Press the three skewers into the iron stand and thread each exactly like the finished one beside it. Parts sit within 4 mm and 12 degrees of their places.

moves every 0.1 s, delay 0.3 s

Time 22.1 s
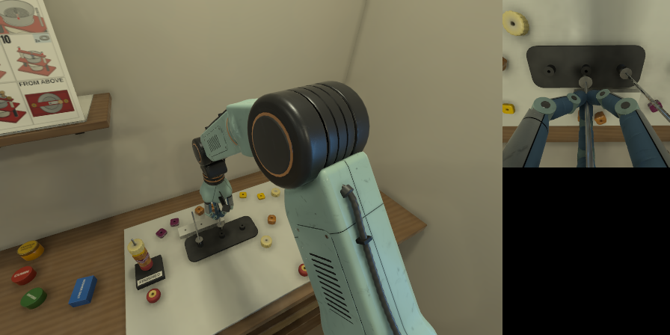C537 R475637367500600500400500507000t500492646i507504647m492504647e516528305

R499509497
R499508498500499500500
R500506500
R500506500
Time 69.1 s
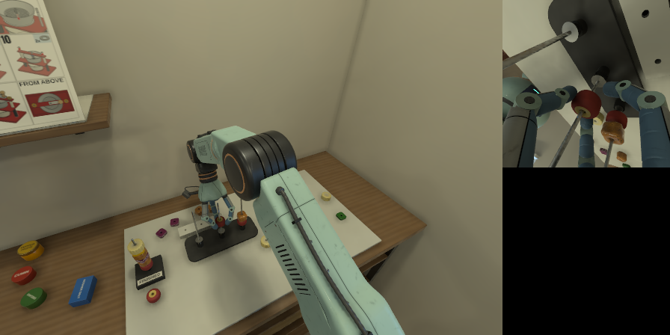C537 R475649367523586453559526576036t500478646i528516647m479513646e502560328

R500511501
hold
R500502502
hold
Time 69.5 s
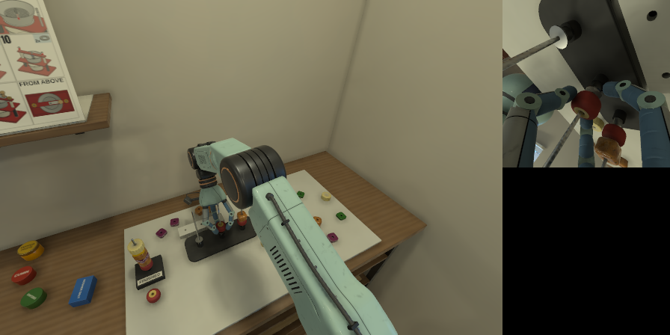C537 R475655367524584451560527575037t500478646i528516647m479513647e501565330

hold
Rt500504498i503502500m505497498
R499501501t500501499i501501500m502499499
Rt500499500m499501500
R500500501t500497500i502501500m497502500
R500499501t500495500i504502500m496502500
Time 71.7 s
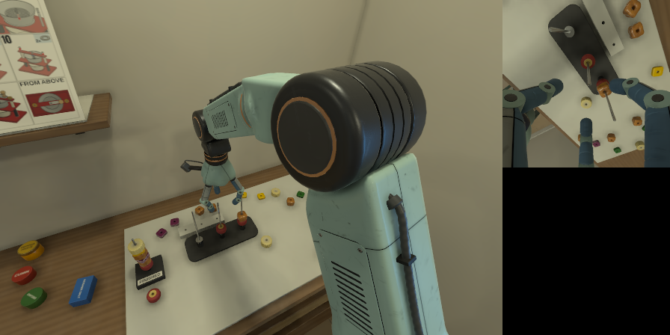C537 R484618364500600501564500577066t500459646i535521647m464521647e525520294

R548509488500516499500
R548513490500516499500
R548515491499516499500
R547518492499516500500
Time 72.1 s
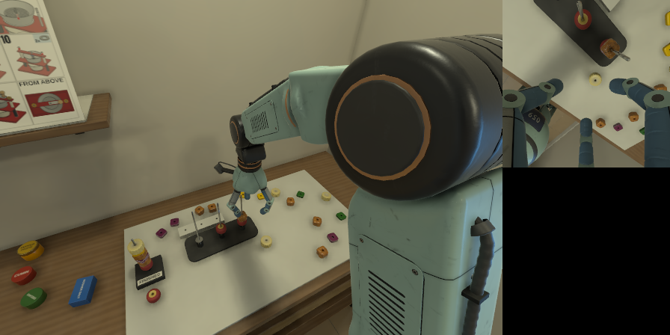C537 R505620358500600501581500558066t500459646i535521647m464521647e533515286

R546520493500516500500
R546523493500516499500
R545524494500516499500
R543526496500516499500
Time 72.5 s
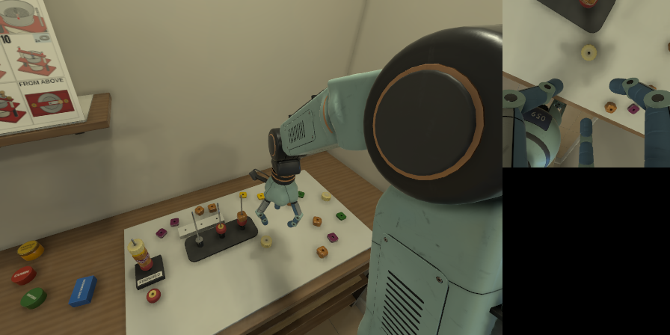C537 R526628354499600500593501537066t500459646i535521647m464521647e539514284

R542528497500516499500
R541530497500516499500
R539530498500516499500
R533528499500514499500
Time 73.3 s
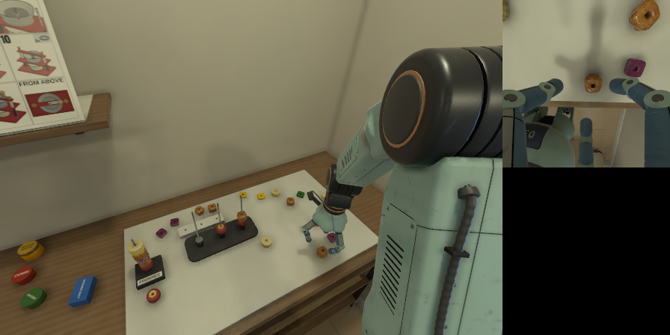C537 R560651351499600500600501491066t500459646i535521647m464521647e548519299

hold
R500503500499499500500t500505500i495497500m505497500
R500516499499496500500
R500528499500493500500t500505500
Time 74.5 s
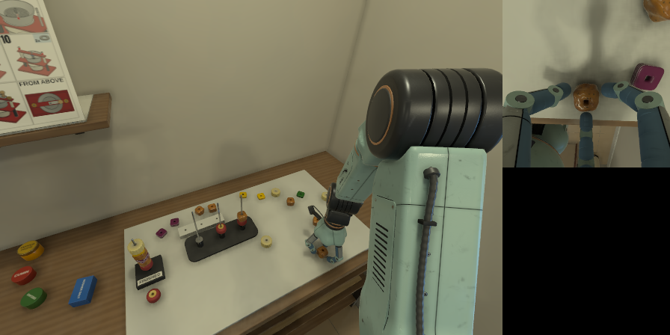C537 R561664350500600500600500497041t500471646i524514647m475514647e550525309

Rt500505500i495497500m505497500
Rt500499500i500499500m505497500
Rt500503499i496497498m504498498
Rt500506498i491494496m508496496
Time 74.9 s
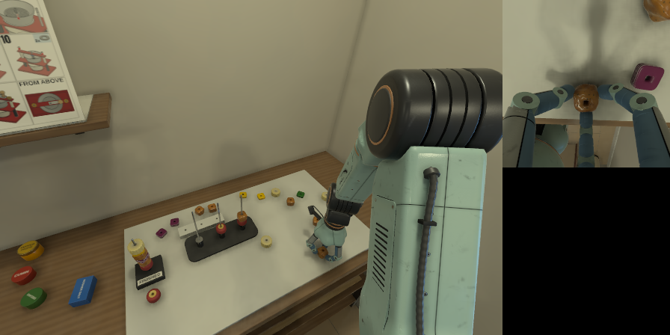C537 R561664350500600500600500497031t500476647i520512648m480511647e550525309

Rt500508497i490494495m507496496
hold
Ri491495496
hold
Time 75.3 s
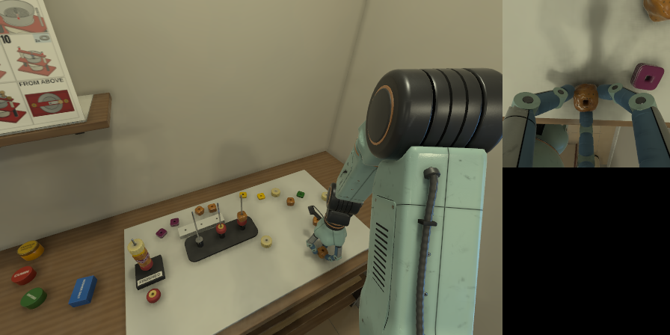C537 R561664350500600500600500497029t500476647i520511647m482511647e550525309

R499498500
R495487501
R488475502
R476469504
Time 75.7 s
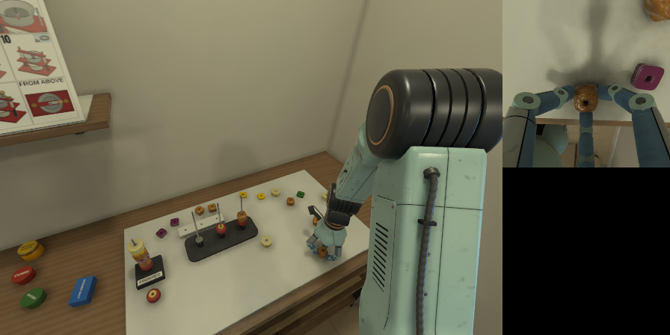C537 R561664350500600500600500497029t500477646i519512647m481511647e550525309

R465469506499501500500
R459470507i491494496m508495496
R457471507t500508497i490493496m509495496
R457471508500501501500t500509497i489492495m510494495
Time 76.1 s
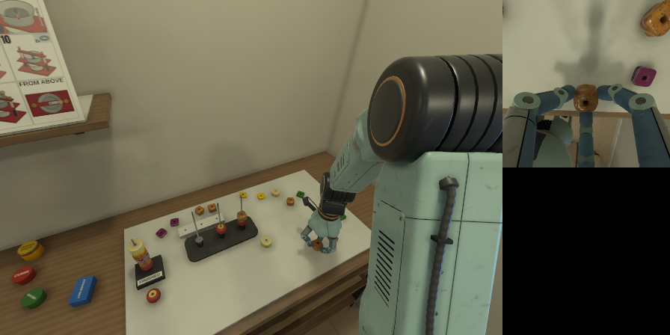C537 R551652352500600500600500497029t500477646i519512647m481511647e545519299

R456472508m511494495
R457474508t500509496
R456474508
R456474508500501501500m510494495
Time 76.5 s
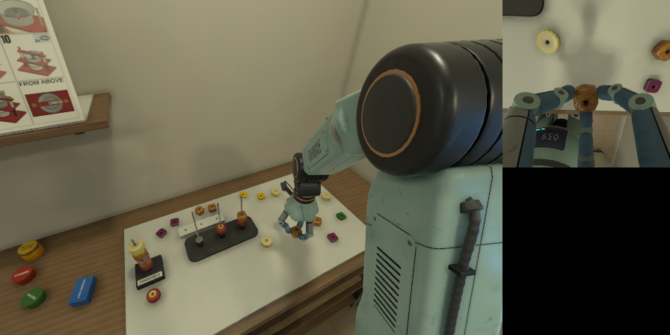C537 R532639355500600500600500496029t500477647i519511647m482510646e539516292

R456474508
R456474508
R456474508
R456474508
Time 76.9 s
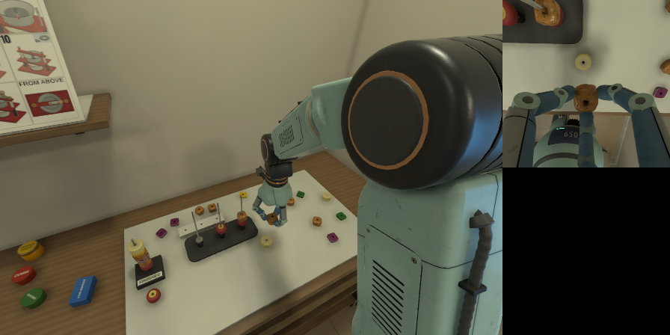C537 R513627359500600500600500495029t500477646i520511647m482510646e534516290

R455475508500501501500
R456476508
R457475508499501500500t500508497i490493495m508495496
R462478507t500509497i489493495m509494496
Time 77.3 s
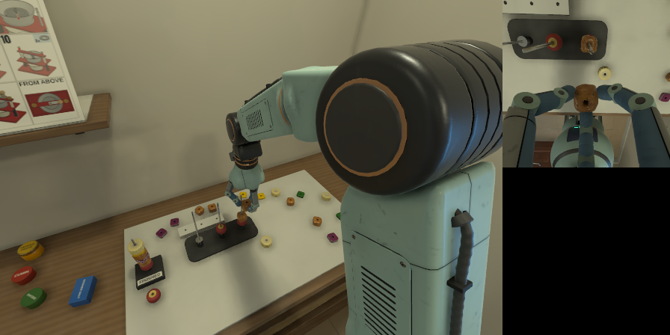C537 R493616363500600501600500494029t500477646i520511647m482510646e529517291

R470484506
R484491503t500508497i490493495m508495496
R495498501t500507497i492494496m507496497
hold
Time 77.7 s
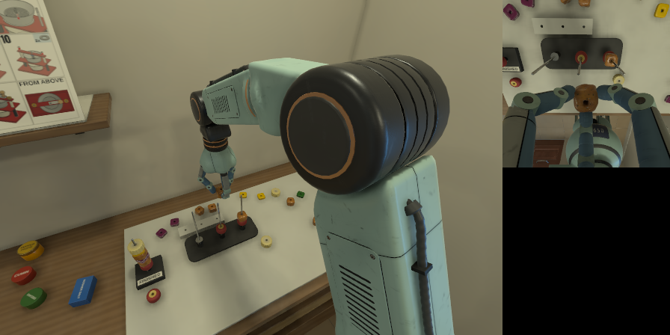C537 R477607366501600500600499493029t500477646i519511647m482510646e522521295

R501500500
hold
hold
R500519502
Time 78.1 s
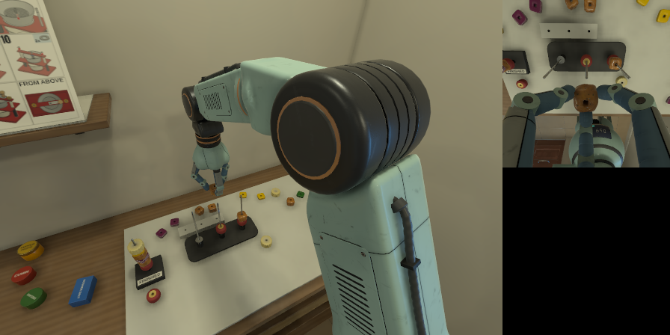C537 R475606366500600500600500493029t500476646i520511647m482510646e522521296

R500537503
R499534503
R499524501i491494496
R500533499i492494496m506496497
R500546500t500507498
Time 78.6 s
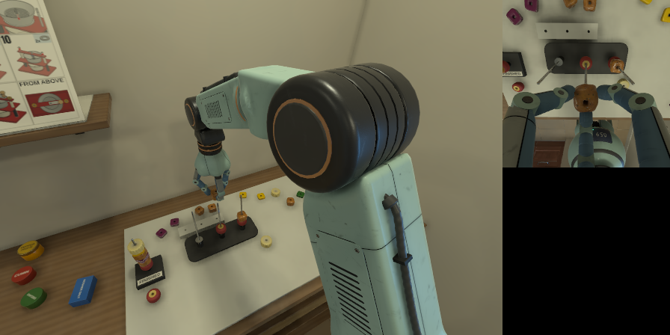C537 R475616367500600499600499493029t500476646i520511647m482510646e520523299

R500553501
R500549501i491493496m508495497
R500536500i493494497m507496497
R500520499
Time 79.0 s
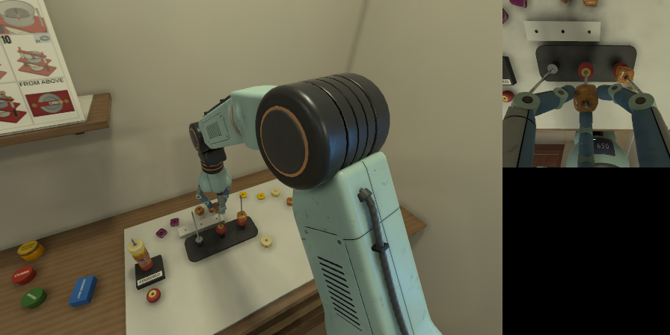C537 R475633367500600499600499493029t500476646i519511647m481510646e516528304

R501509499
hold
hold
hold
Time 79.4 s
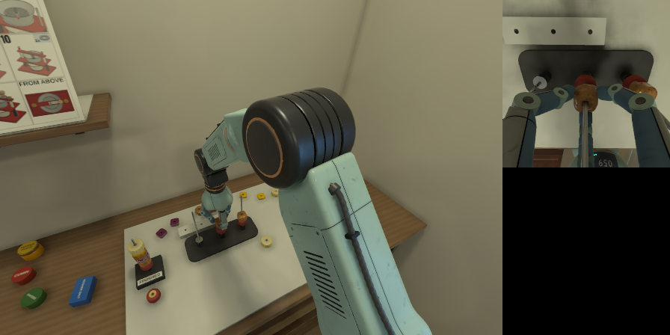C537 R475646367500600500600500493029t500476647i519511647m481510646e514531308

Rt500505498i494495497m505497498
R500501500t500502499i498498499m502499499
Rt500499500i501501500m499501500
R500497500t500497500i503502500m497502500
R500484500t500495500i504502500m495503500
R500469500t500483500i515508500m485509500
R500456499t500486500i513507500
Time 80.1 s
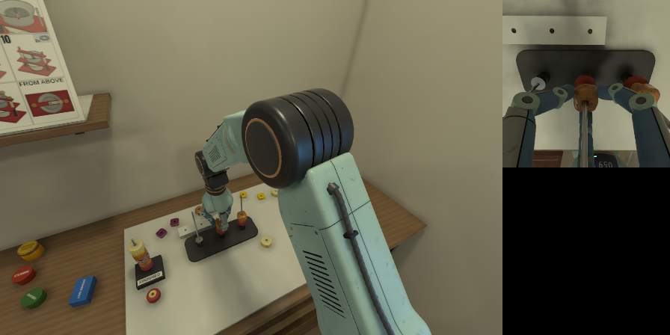C537 R476646367500600500600500493032t500475647i521512647m480511647e514531308

R500449499t500491500m490506500
R500451498500496500500
R500458495500492500500
R501474487500487500500
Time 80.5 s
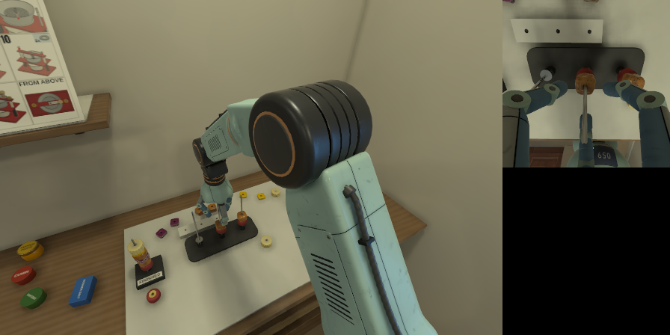C537 R475631367500600500600500493061t500460647i533519647m468518647e518525301

R500488478500483499500
R499499474500481499500
R497505474500481499500
R496509474500480499500
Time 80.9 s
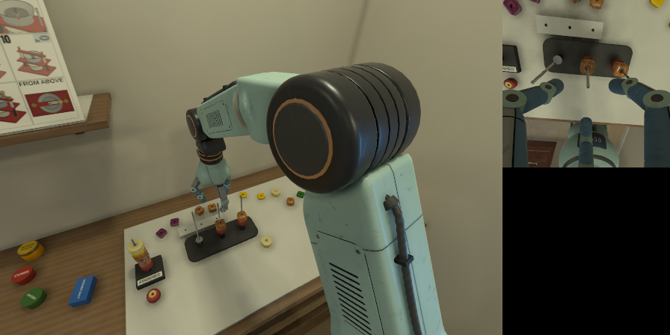C537 R476616362500600501600500509064t500460647i535520647m466520647e522520294

R494511475499481500500
R493512475499481500500
R492513477500481500500
R491513477500481500500
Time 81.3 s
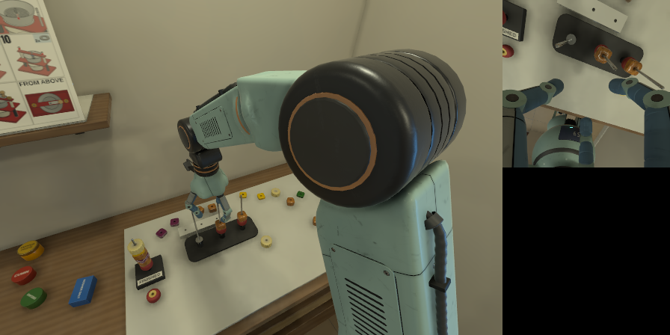C537 R474618351501600501593498538064t500460647i535520647m466520647e523518288

R490514478500481500500
R488515480500481500500
R487515481500481500500
R486515481500481500500
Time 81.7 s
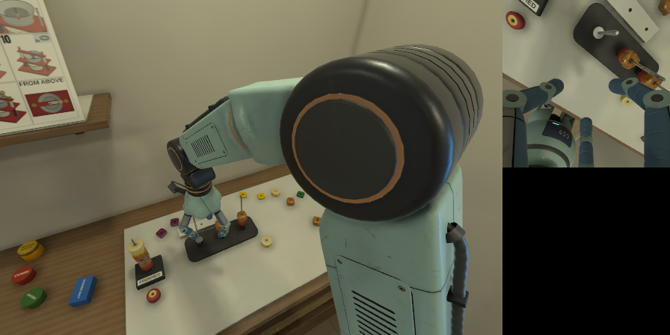C537 R470624341501600501578498563064t500460647i535520647m466520647e522517285

R485515482500480500500
R484515483500481500500
R482515484501481500500
R481515485501481500500
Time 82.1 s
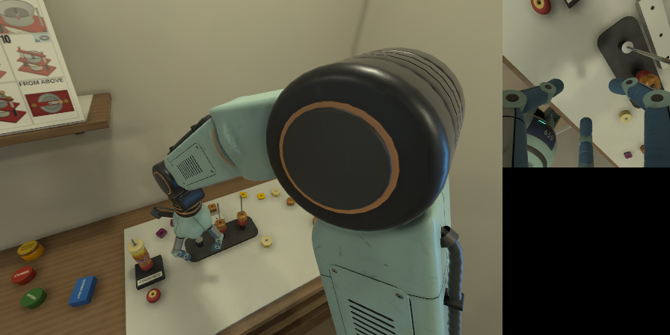C537 R464631332501600502556498583064t500460647i535520647m466520647e518518285

R481515486500481500500
R481514488500481500500
R479515488500480500500
R478514490500481500500
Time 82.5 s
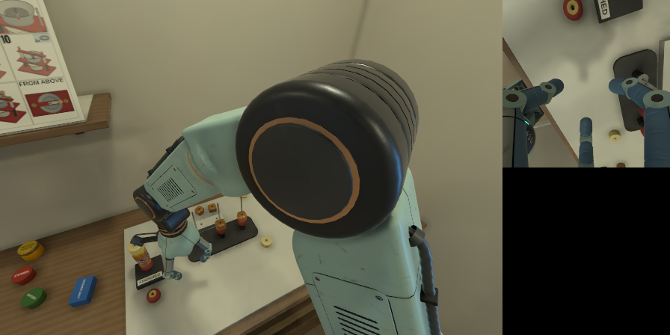C537 R457637325501600503530497595064t500460647i535520647m466520647e512520285

R478514491500481501500
R477514492500481501500
R477513493501481500500
R476512494501481500500
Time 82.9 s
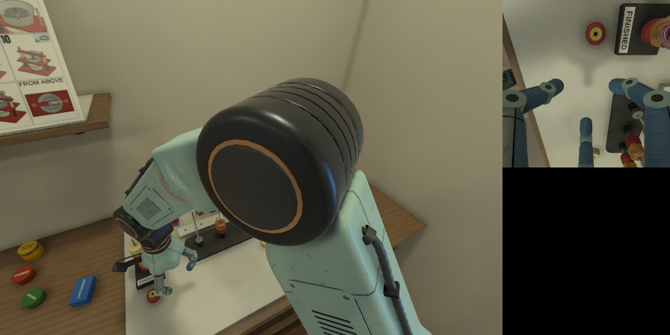C537 R447644320501600503500497600064t500460647i535520647m466520647e504524286

R476512495500481501500
R479510498500484501500
R484507499500488501500
R491504499500493500500
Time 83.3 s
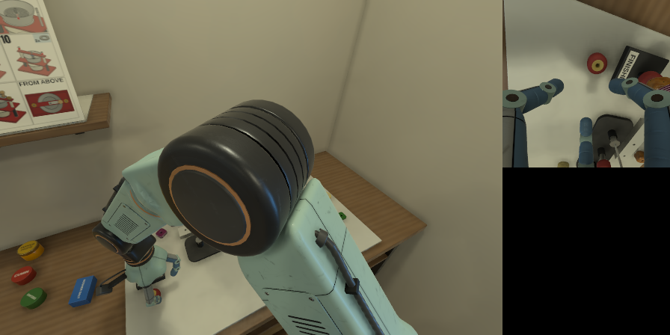C537 R437650317499600504471496595064t500460647i535520647m466520647e496530287

R497501500
hold
R500500500500500501500
hold
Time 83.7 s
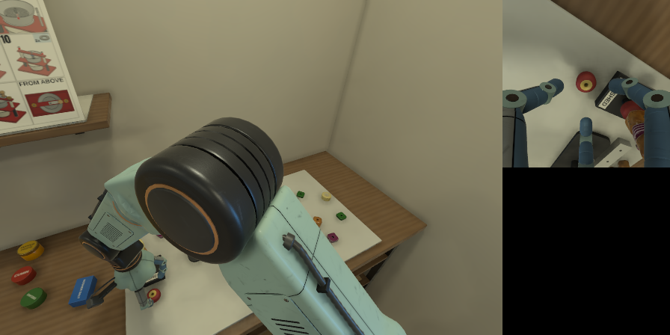C537 R431652317499600504456496590064t500460647i535520647m466520647e492532288

hold
R500517500t500506500i495497500m504498500
R500533501
R500532501t500506500i495497500m504498500
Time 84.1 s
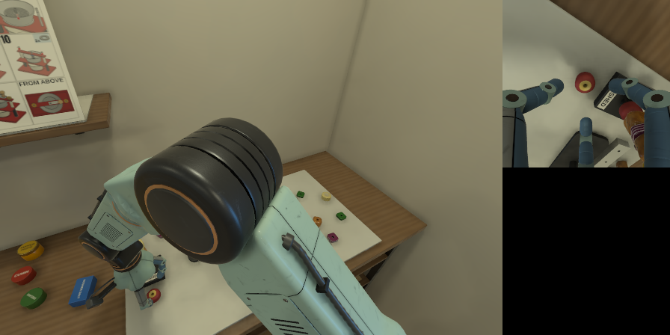C537 R431652317498600504456496590064t500460647i535520647m466520647e493532288

R500522500t500506500i495497500m504498500
R500512500t500506500i495497500m504498500
R501505500t500506500i495497500m504498500
R500502500t500506500i495497500m504497500
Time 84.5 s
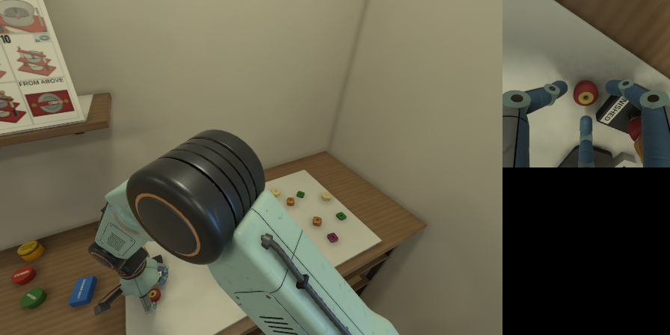C537 R431664317498600504456496590054t500466647i530517647m469518647e487538290

Rt500506500i495497500m504497500
R500500500t500506500i495497500m504497500
Rt500506500i495497500m504498500
Rt500506500i495497500m505498500
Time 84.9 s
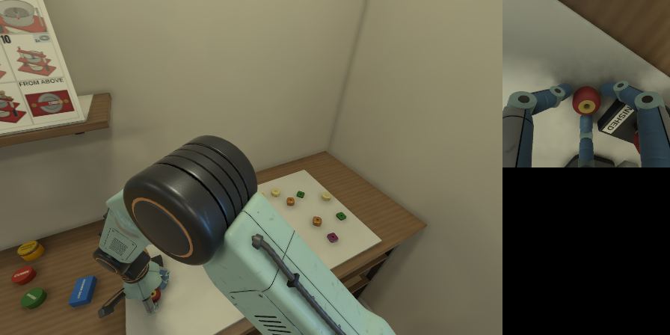C537 R431666317498600504456496590041t500474647i525514647m474515647e486539291

Rt500502499i498499499m501500499
Rt500504498i494496497m505497498
Rt500507496i489494494m510494495
Rt500509496i488493494m512493495
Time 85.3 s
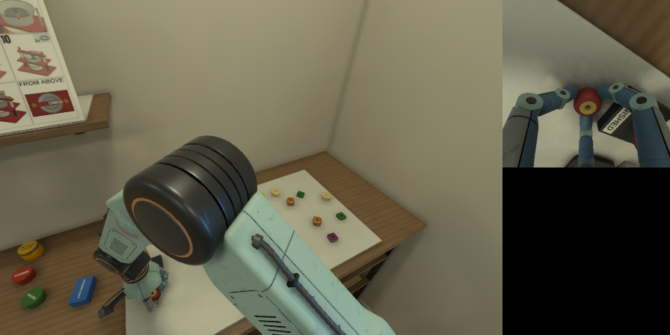C537 R431666317498600504456496590032t500479648i521512648m477514647e487539291

hold
R501498500500501500500
R504487501500504500500
R509474502500507500500
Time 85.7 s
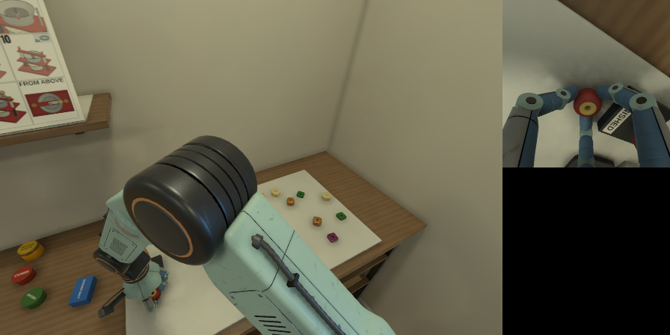C537 R431666317498600504456496590030t500479646i520512646m477513646e487539291

R519465505500513500500
R528462509500518500500
R531462513500519499500
R530463516500519499500
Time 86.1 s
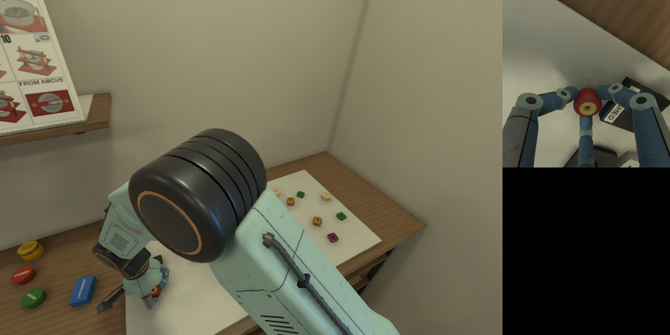C537 R434658318498600504463495593030t500479646i520511646m477513646e493532289

R528463521500520499500
R525463524500520500500
R521463527500519500500
R518463529500519499500
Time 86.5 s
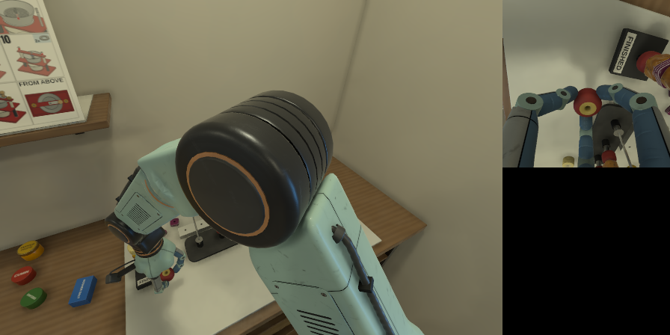C537 R447642324499600505492495600030t500479646i520511646m477513646e507523287

R513464532500519499500
R508466534500519500500
R504466537500519500500
R501468538500518499500
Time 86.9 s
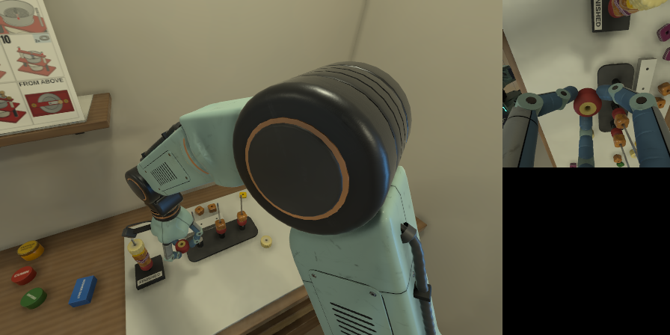C537 R456625336501600505521495598030t500479646i520511646m477513646e516519286

R497474533500516499500
R494481526500513500500
R496490515500507500500
hold
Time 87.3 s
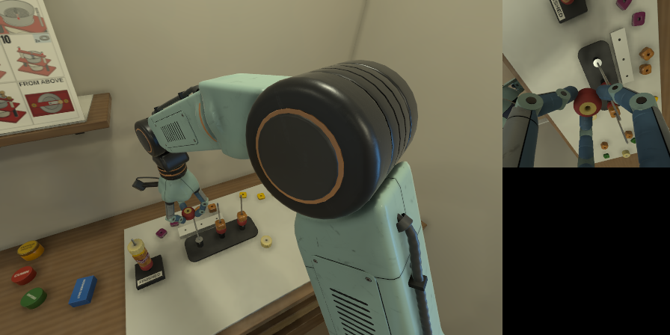C537 R457611352502600504548496588030t500479646i520511646m477513646e515522292

hold
R500500499501500500500
hold
hold
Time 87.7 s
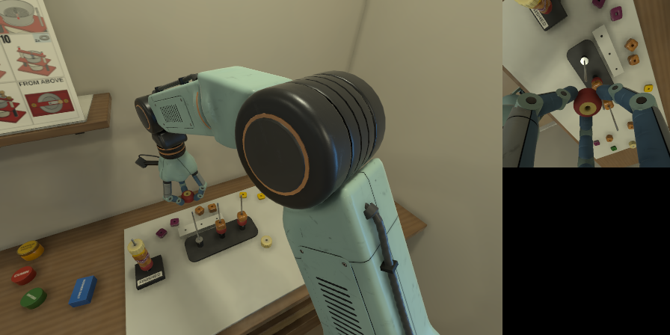C537 R456607358502600503556496583030t500479646i520511646m477513646e513523294

R500521501
R500539501
R500536501
R499524501
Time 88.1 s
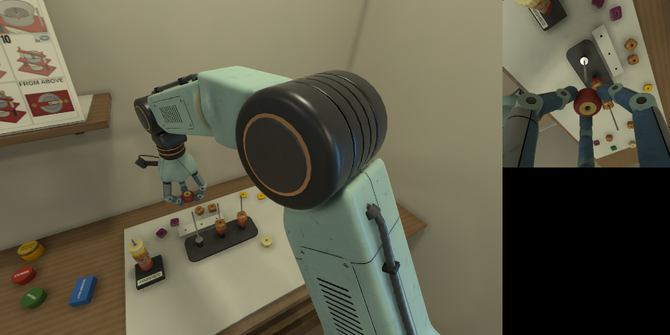C537 R456608358502600504556495583030t500479646i520511646m477513646e513524295

R500526500
R500533500
R499538501
R500536501
